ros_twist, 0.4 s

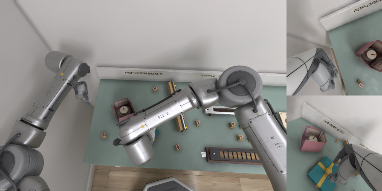R 501 64 69, 0 0 -100, 85 -53 1, 22, tips 14 24 134, 16 77 135, 7 47 81, -11 44 71. L 683 299 115, -71 -1 -71, -71 -1 71, 0, tips 22 -47 87, 19 -52 134, 7 -47 80, -11 -44 72. Base. Camera 323 110 784, 45 -10 -89, -24 -97 -1

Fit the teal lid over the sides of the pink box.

right_twist: {linear: {x: -0.001, y: 0.000, z: -0.020}, angular: {x: 0.00, y: 0.00, z: 0.00}}
right_gripper: {position: 0.022}
right_thumb: {thumb_x: 0.000, thumb_y: 0.000, thumb_z: 0.000}
right_index: {index_x: 0.000, index_y: 0.000, index_z: 0.000}
right_middle: {middle_x: 0.000, middle_y: 0.000, middle_z: 0.000}
right_ring: {ring_x: 0.000, ring_y: 0.000, ring_z: 0.000}
left_twist: {linear: {x: 0.000, y: 0.001, z: 0.000}, angular: {x: 0.00, y: 0.00, z: 0.00}}
left_gripper: {position: 0.000}
left_thumb: {thumb_x: 0.000, thumb_y: 0.000, thumb_z: 0.000}
left_index: {index_x: 0.000, index_y: 0.000, index_z: 0.000}
left_middle: {middle_x: 0.000, middle_y: 0.000, middle_z: 0.000}
left_ring: {ring_x: 0.000, ring_y: 0.000, ring_z: 0.000}
cmd_vel: {linear: {x: 0.000, y: 0.000}, angular: {z: 0.000}}
